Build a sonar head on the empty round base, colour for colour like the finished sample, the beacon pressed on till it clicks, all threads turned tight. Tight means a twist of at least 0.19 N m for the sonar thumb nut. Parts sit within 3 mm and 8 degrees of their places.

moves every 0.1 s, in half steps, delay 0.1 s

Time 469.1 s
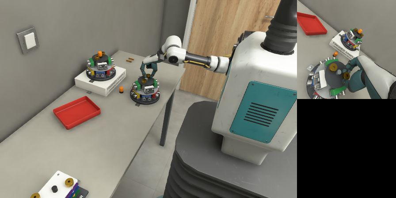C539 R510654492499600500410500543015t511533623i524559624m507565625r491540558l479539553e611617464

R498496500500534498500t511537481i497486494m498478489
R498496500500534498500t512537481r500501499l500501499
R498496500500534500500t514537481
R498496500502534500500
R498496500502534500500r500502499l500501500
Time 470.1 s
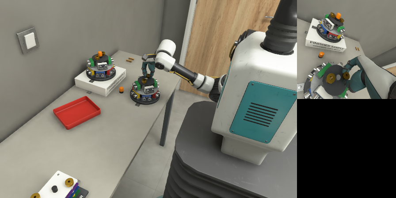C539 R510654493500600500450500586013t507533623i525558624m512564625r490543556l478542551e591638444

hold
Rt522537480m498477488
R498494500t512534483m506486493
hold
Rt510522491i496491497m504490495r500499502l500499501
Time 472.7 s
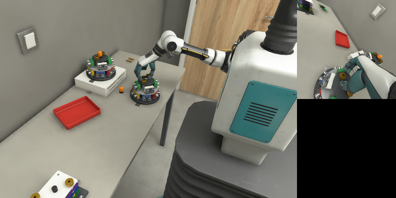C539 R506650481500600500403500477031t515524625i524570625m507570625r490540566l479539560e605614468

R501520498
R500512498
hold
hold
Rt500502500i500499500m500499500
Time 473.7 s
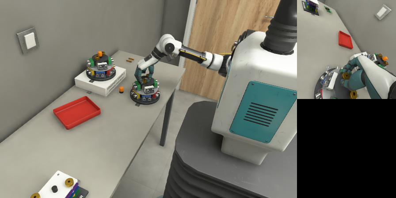C539 R506654480500600500404500474019t515530625i524562625m507565626r490540566l479539559e603618466

Rt504535483i498485494m499482491l501500497
R498496499500508502500t504536482i498484494m499481491r500500497
R497494497500520502500t504536482i497483494m499479491r500500497l501501497
R497494497502530500500m499479490
R497496497502532500500r500500497l500500498
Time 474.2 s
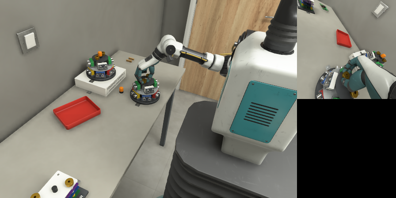C539 R506654480500600500402500482015t514533624i524561624m507565625r490540561l479540555e605618466

R497496497500532500500t507537481r500500497l500500498
R498496499500534500500
R498496499500534500500
R498496499500534500500t511538480i497486494r499501499l500501499
R498496500500532500500
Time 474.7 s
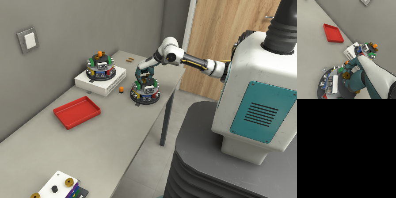C539 R506654480500600500401500511014t510533624i524559624m509565625r491540558l479540553e605623460

R498496500502532500500
R498496500502534500500t514537481m496477489r500501499l500501499
R496496501501534498500
R496496501500534498500t517537481i497487495r500501499
R496496501500534500500
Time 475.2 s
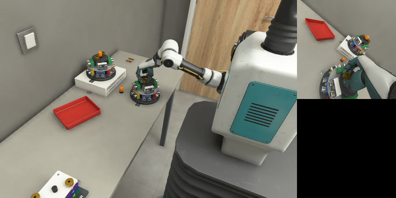C539 R505654479500600500408500539013t508533623i524559624m504564625r490541557l478541551e601632451

R497496503502534500500t517538480m502480490r500502499
R499496502501534498500
R499496502501534498500
R498496500500534500500t519538480i496487494m497477489
R498496499500526500500
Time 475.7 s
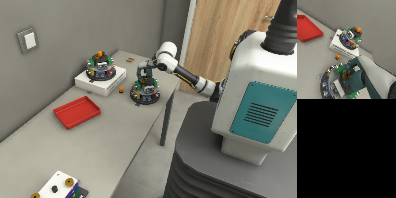C539 R505654480500600500423500563014t509533623i525559624m508565625r490543556l478542551e593640440

R498496500501514498500
R501496506501506498500t508536480i498485494m506477489
Rt494519489m506482491
Ri499483493
Rt494516491i498483493m503486493
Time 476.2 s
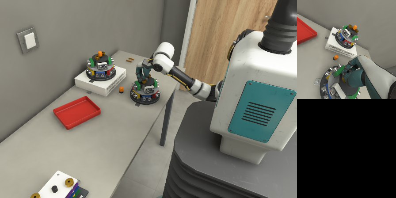C539 R504654481499600500429500570000t528553617i523559624m504557623r490543556l478542551e588642436

R508496492t492504498i498490497m500493496r500499502l500499501
Rt491484506i499503500m501504500r500498506l501498506
Rt489471508i500510501m502511501r500499506l501498505
Rt487467508i500510501m501512501r500499504l500499503
Rt485465507m501509501r500500502l500500502
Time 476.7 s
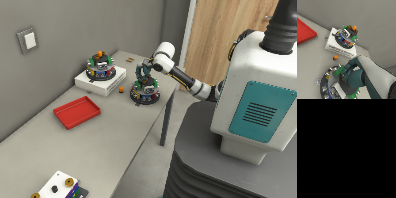C539 R504653480499600500429499570003t527547619i524565625m506565625r490541562l479539556e588642436

Rt483467503m500503500r500500502
Rt493490500
Rt501504500m500499500r500500502l500500502
Rt504510500
hold
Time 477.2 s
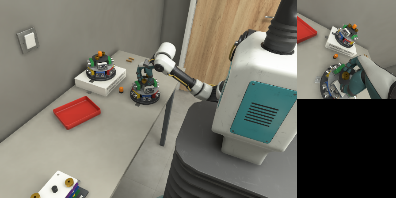C539 R505654480500600500429500570038t512518625i523570625m506570625r490541564l478539558e588642436

Rr500499501
R500498498500492500500
R502498500502458500500
R502496501502422500500
R504496501500404500500
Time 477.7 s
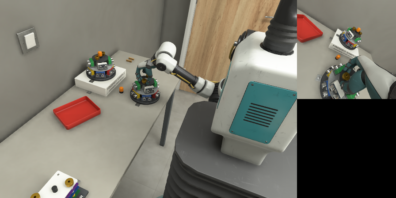C539 R505654480500600501417500556032t515523624i523570625m506570625r490540566l478539559e592640440

R502496500498400500500
R501496498498402500500
R499496496498410500500
R497496497499444502500i501500500
hold
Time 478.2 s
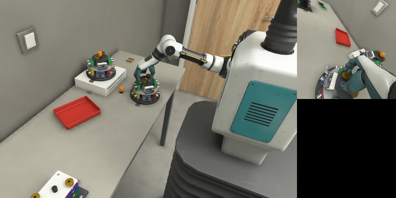C539 R506654480501600500403501477032t515523624i523570626m506570625r490540566l478539559e604619465

R500496498
hold
R501496498500500500500
R500498498
Rt500507500i499492500m500493500
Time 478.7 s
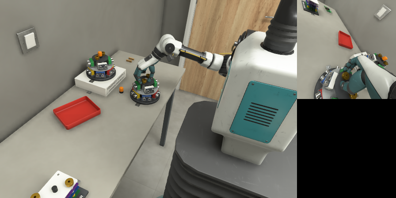C539 R506654480500600500404500473032t515523624i524570626m506570625r490540566l478539559e604618466

Rt500511500i499487500m500488500
Rt500511500i500489500m500488500
Rt500501500i500498499m500499499
Rt502516495i498492497m499493496r500500499l501500499
Rt504531486i497485493m499486492r500500497l501500497
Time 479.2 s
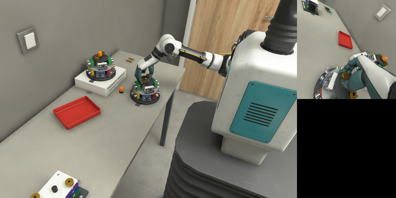C539 R505654480500600500404500473019t514529625i524562626m506563626r490540566l478539559e604618466

R501496498500502500500t505534485i497482493m499484492
R500496498500514500500t505534485i497480492m499482492r500500497l501500497
R500496498500526500500t506534484i496479492m499481491r500500497
R500496498500532500500t507538481i495478491m500480490l500500498
R498496499502534500500t509538480r500500497l500500498
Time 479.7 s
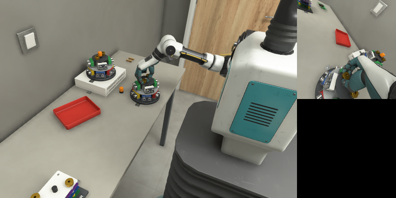C539 R506654480500600499401500485014t511532624i524560625m504562625r491540561l479539555e605618465

R498496500502534500500l500500498
R500496500500534500500t512539480r500501497l500501498
R500496500500534500500
R500496500502534500500t515539481l500501499
R500496500501534498500t516539481i499480492r499501499l500501499
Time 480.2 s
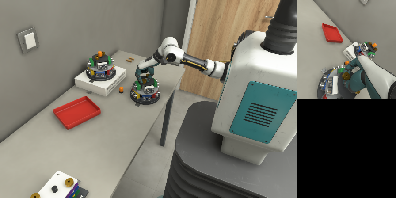C539 R505654480499600499401499517015t509531624i521560625m507563625r491541557l479540552e605626458

R500496502501534498500
R501496504502534500500t511537482i499483493r499501499l500501499
R500496502502534500500
R501496504501534498500t512535483i499485493r500502499
R501496504501534498500
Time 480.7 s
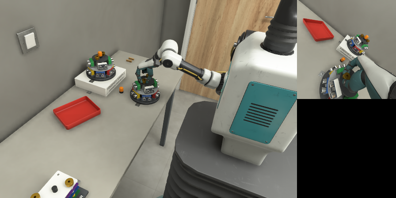C539 R505654479499600499409500541014t510532623i522557625m508564626r490542556l478542551e600633450

R503496503502534500500t514534484i498487494
R502496501502534500500t513534484
R502496500500534498500
R502496501500532498500
R502496501501522498500t513535483i498486494
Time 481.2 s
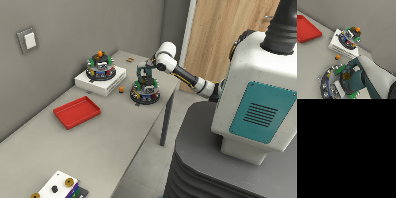C539 R505654480499600499424500565014t512532624i523558625m508564626r490543556l478542551e592641439

hold
Rm497477488
hold
R502496500t513534484i497487495m500480490
Rt506517495i498494498m505492497
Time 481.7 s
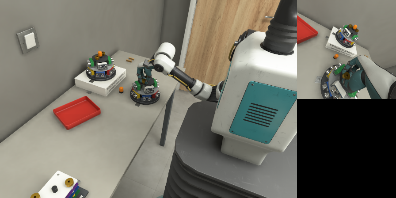C539 R505654480500600500428500570011t513532624i525557625m499560624r490543556l478542551e588642436

Rt499499500i499500500m504502501
Rt499497500i499502500m503505501
Rt499496499i499503499m501506500
R500498498500500500500t501492500i500509500m501510500r500498502l500499502
Ri500510500m502508500r500497504l500499503
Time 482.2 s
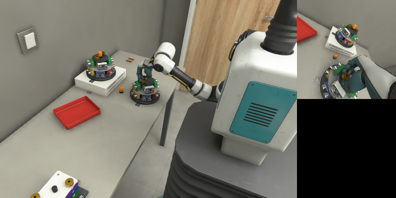C539 R505654480500600500429500570021t513528623i525562625m504566625r490543556l478542551e588642436

Rt502496501i499509500m502502500r500498507l501498506
Ri499503500l500499504
R500496498500476500500t501501500i499500500r500500503l500500503
R500496498500438500500r500500502l500500502
R502496500500412500500r500500502
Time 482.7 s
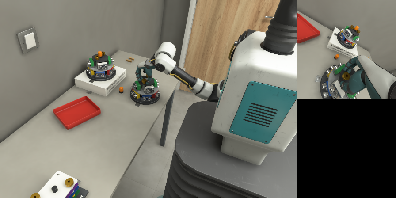C539 R505654480500600500421500562032t514523624i524571625m506570625r490541563l478540557e590641438

R504498499500402500500r500500502
R502498500498402500500r500500502l501500501
R500496498498402500500
R499494496499426502500t501503500i500499500m500499500
R497494497499462502500t501508499i500497500m500497499r500500498l500500499
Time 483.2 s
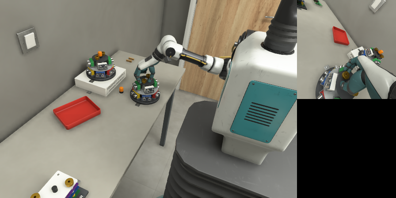C539 R506654481501600501402501482032t515524624i523570625m506570625r490540566l479540559e604621463

R498496499499490502500t500499500i500500501m501500500r500499500l500499501
Ri500501500m500501500r500500501
Rt500496501m500502501r500500501
Rt500506501i500492500m500493501
Rt500512500i500489500m500489500
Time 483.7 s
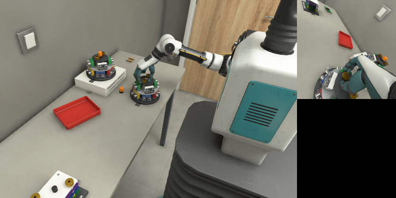C539 R505654481499600500404499473031t515524624i523570625m506569625r490540566l479539560e604618466

Rt500511500i500489500m500489500
Rt501510497i499497499m500495498r500500499l500500499
Rt503526489i498492495m499489493r500500497l501500498
R501498498t504534484i498487494m499485491l501500497
R500496498500502500500t504535483i498485494m499483491r500500497
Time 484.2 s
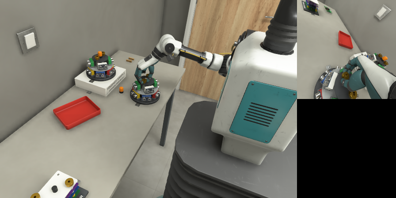C539 R506654481500600500404500473016t515532624i523562625m506564625r490540564l479539558e604618466

R499496496500514500500t504535482i497483493m499481490r500500497l501500497
R497496497500526500500t504535482m499480490r500500497
R497496497502532500500r500500497l501501498
R497496497502532500500r500500497l500500498
R498496499500532500500t507536482l500500498
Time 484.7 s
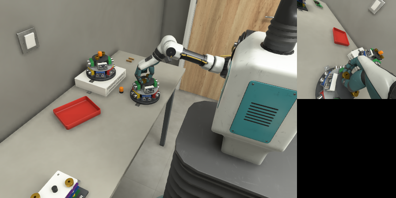C539 R506654480500600500400500491015t512533624i523561624m507564625r490540560l480539554e605619464

R498496499500534500500t509536481i498485494r500501497l500500498
R498496499500534500500
R498496499500534500500
R498494500500534500500t513536482r499501499l500501499
R498494500502534500500
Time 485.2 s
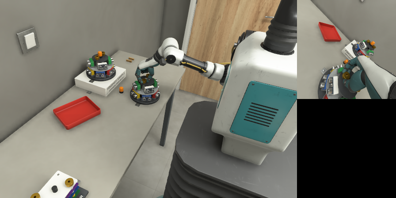C539 R506654480499600499402500520013t508534623i525559624m508564625r490541557l479539552e605626458

R498496500501532498500t516536482m497478489r500502499
R498496500501534498500
R499494502502534500500t519536481m500479489l500501500
R496494501502534500500t520535481m505482491
R496494501500534500500i495486494
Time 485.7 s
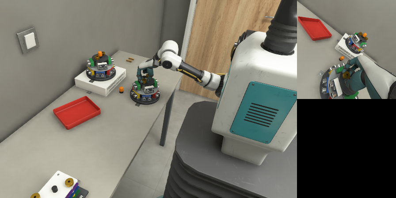C539 R506654480500600500412500547011t507536622i526561624m504562624r490543556l478541551e600635448

R495494495500534500500t519534482i494481492
R494494493500534500500
R494494493500530498500
R497494495500520498500t522535481
R497494495
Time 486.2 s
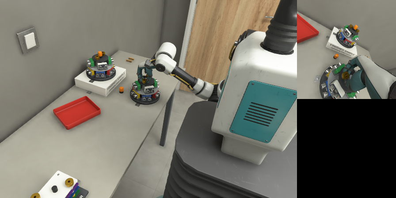C539 R505654481500600500428500569011t506535622i523562625m507561624r490543556l478541551e589642437

hold
hold
Rt521534482m499486493
Rt511517494i500490497m499494497
Rt499500500i501500500m500501500
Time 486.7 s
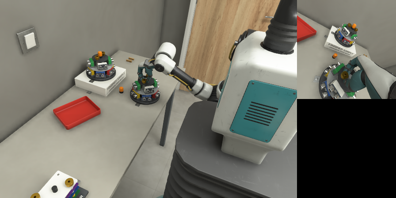C539 R506654481500600500429500570011t508535622i522563625m507559623r490543556l478541551e589642436

Rt500498500i500502500m500503500
Rt501496500i499504500m500504500
Rt505490500i500508500m500508500r500499502l500499501
Rt509490501i501508500m500508500r500499504l501497503
Rt508493501i501503500m499508501l501498505
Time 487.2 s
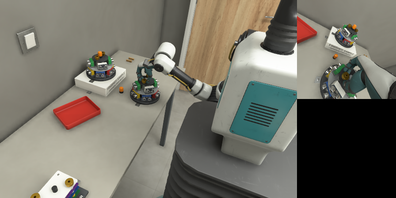C539 R505654480500600500429500570027t509527623i522570625m507567624r490542557l478541552e588642436

Rt504498501i501498500m499502501r500499506
R500498500500476500500m500499501l500500503
R502498500500438500500r500499505
R502496500500410500500r499500502l500500502
R503496497500402500500t501501500r500500502
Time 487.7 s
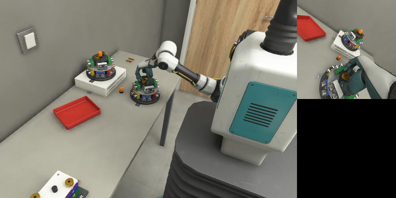C539 R505654480501600500409501541032t514523624i523570625m507570625r490540565l479539558e599634450

R501498496500400500500r500500501l500500502
R501496496499402502500
R499494496499426502500
R498494499499462502500
hold
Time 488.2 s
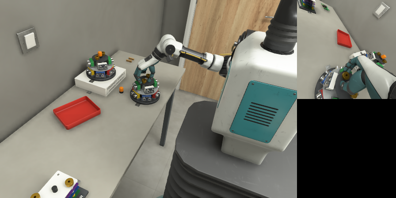C539 R506654480500600500403500475031t515524624i523570625m507570625r490540566l478539559e604618465

hold
Rm500499500
Rt500510500i500489500m500488500
R500498498
Rt500510500i500490500m500493500
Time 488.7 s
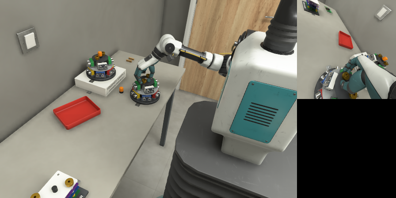C539 R506654480500600500404500473021t515528624i523564625m507565626r490540566l478539559e604618466

Rt500499500i500500499m499497499
Rt501515495i499494497m499490495r500500498l501501499
Rt503530487i498486494m499483491r500500497l501500497
Rt505538480i497481492m499478488l501500497
Rt505537481i497482493r500500497l501500497
R500496498500508500500t503530487i497486495m499481491r500500497
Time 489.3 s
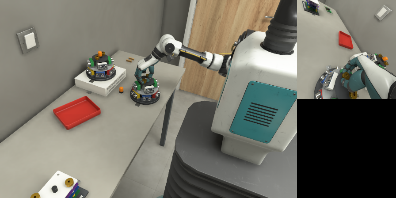C539 R506654480500600500404500473014t516532624i524559624m507563626r490540564l479539557e604618466

R500498498500522500500t503528489i497487496m499482492l500500498
R500498498500530500500t503532485i496486494m498480490r500500497l500500498
R500498498500532500500t503529488i497488495m498482492l500500498
R500498500502534500500t506532485i497486494m500480490r500500497l500501498
R498498499502534500500t507535483i497484493m502479489l500501498
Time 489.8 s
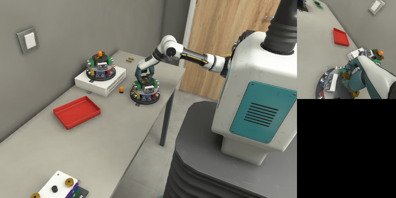C539 R506654480499600499400499491013t513532623i524559625m503562626r491540559l479539554e606619464

R498498499500534498500t508537481i496483492m500477488r499501498
R499498496500532498500t509537481i496483493l500501499
R500498498502532500500t511537481i496485494
R498498500502532500500t513537481m498475487r500501499l500501499
R498496500500534500500
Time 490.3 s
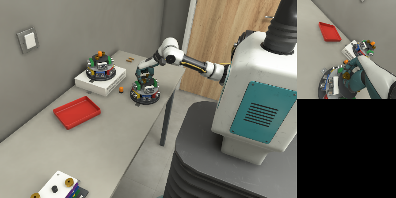C539 R505654480500600500402500520012t508533623i524557624m506564626r490541557l478541551e604627457

R499496502500534500500t516536482r500502499
R499498502500534498500
R499496502501534498500t519535483i497488495
R499496502501534498500t521534483i497489495m497476488
R500496502501534498500t523533484i497491496m497477489
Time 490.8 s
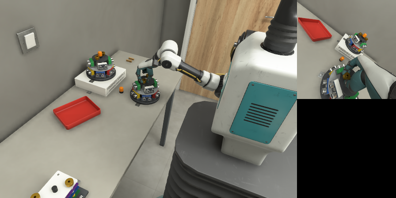C539 R505654479499600499412500547011t504533622i524554624m508564626r490543556l478541551e598636447

R500496502501534498500t524532485i497492496m496478490
R501498504501534498500t526532485i497493497m496478490
R504498507501528498500t508526487i499494497m500474487
Rt494516491i498488494m497480490
Rt492513494i498485494m500481491
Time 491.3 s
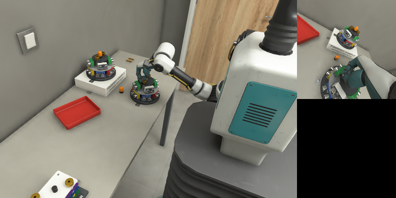C539 R503654480499600500427499569000t528551616i522556624m505560625r490543556l478541551e588642436

hold
hold
Rt493511494i499485494m501482491
Rt491501500i500492497m501489495r500499502l500499501
Rt488484505i501505500m501502498r500498506l501498505
Rt489472507i501513500m501510499r500499506l501497506
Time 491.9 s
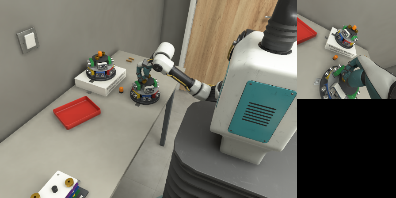C539 R504654481499600501429499570000t529552617i523556625m506559626r490543556l478541551e588642436

Rt488469508i501512501m500511500r500499504l501499507
Rt486468507m500509501r500500502l500500504
Rt484469504m500503500r500500502
Rt494493500r500500502l500500501
Rt500505500m500499500r500500502
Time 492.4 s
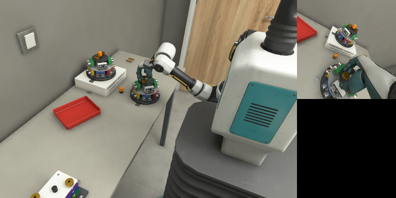C539 R506654480500600500429500571041t513515625i524570626m506571625r490541563l478539559e588642436

Rt503509500
R497496497500492500500r500499501
R500496498500462500500r500499501
R502498500500430500500
R504496501500414500500
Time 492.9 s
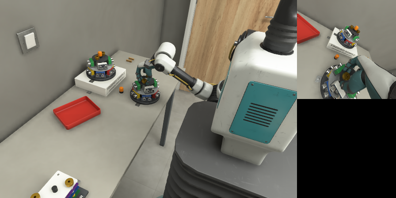C539 R505654480500600500422500563032t515523625i524570626m506570625r490540565l479539559e591641439

R504496499498412500500
R501496498498410500500
R500496498499418502500
R498496499499450502500
R498496499499482502500
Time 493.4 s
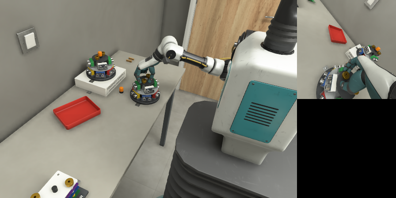C539 R506654481500600500400500492032t515523625i524570626m506570625r490540566l479539559e605620464

R499496496500496500500
hold
hold
Rt500501500i500498500m500499500
Rt500512500i500487500m500488500
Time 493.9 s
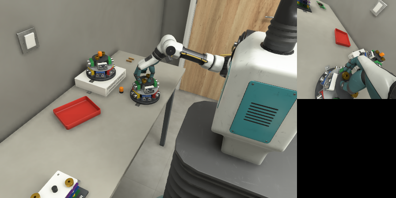C539 R506654480500600500401500483032t515523625i524570626m506570625r490540566l479539559e605619465

Rm500488500
Rt500508500i500492500m500492500
R500498498t500502499i499496499m500497498
Rt502518493i498490496m499490495r500500499l500500499
Rt504531486i497484493m499484492r500500497l501500497
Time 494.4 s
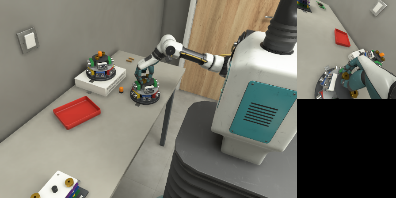C539 R505654480500600500401500483017t515530625i524560626m506564626r490540566l479539559e605619465

R501498498500508500500t505537483i496481492m499481491
R500498498500522500500t505539481i496480491m499480490r500500497l501501497
R500496498500530500500t505538480i496479490m499479489r500500497l501501497
R500496498500532500500t506538480i495479491m501480490
R497496497500532500500t506536481i492482492m503483491r500500497l500500498
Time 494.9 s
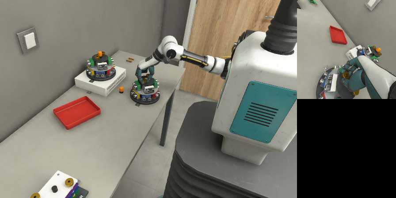C539 R506654481500600500400500499009t514534623i529556625m501560624r490540561l479540555e606620463

R497496495500534500500t506534483m503483492l500500498
R497496497502534500500t507533484m500483492r500501497l500500498
R496496499502534500500t510532485i495482492m501483492l500501498
R496496499502534500500t511530487i496483493m499483492
R498496500500532500500t513529488i496485494r499501499l500501499
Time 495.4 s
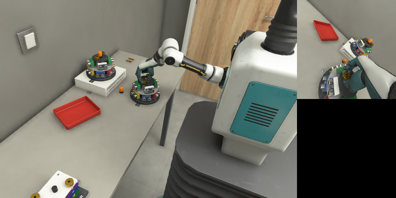C539 R506654480500600500404500528012t508534623i525557625m506564626r491541557l479540552e604628456

R498496500500534500500t514528488i496487494m499482492l500501499
R498496500500534498500t515527489i495489495r500501499
R498496500501534498500t517527489r500502499
R499496502501534498500t519527489
R499496504501536498500t521528488
